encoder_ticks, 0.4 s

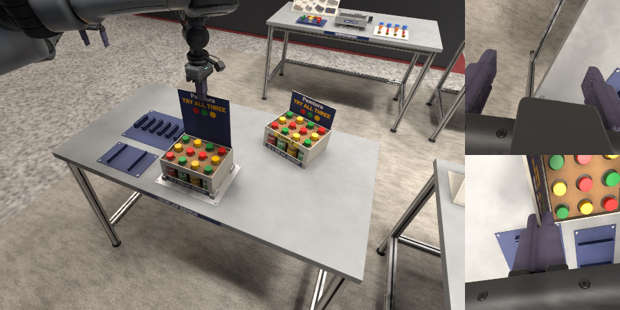R joints 105 63 -124 116 -71 -4 46, 400 -358 310, 0 -4 -100, -100 -8 0, 2. L joints 33 2 28 79 -37 -109 28, 576 393 284, 7 0 -100, 32 -95 2, 94. Torso joints 651. Base. Camera -284 -867 826, 63 36 -68, 50 -87 1
3244,2766,641,3368,1245,2002,2572,2,2420,2074,2364,2944,1629,806,2372,94,651,0,0,2048

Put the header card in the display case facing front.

3233,2777,638,3354,1263,2004,2548,0,2420,2075,2364,2943,1629,806,2372,94,652,0,0,2048
